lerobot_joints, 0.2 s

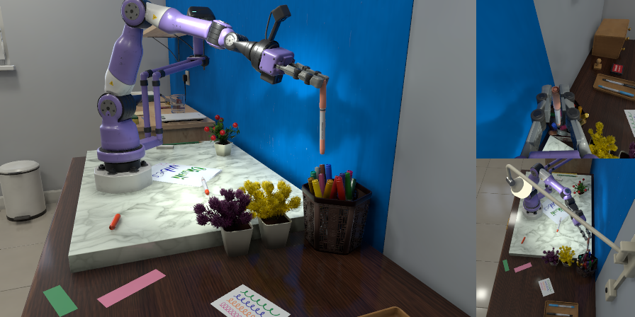R joints -12 14 98 23 0 -165, 505 -1 285, 92 -21 -34, -26 -96 -10, 10. Camera 664 -688 330, -41 87 -28, 90 43 0
{"j1.pos": -11.5, "j2.pos": 14.0, "j3.pos": 98.0, "j4.pos": 23.0, "j5.pos": -0.1, "j6.pos": -164.9, "grip.pos": 12}

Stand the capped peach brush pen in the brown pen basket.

{"j1.pos": -11.9, "j2.pos": 19.2, "j3.pos": 94.1, "j4.pos": 22.3, "j5.pos": -3.4, "j6.pos": -166.5, "grip.pos": 0}
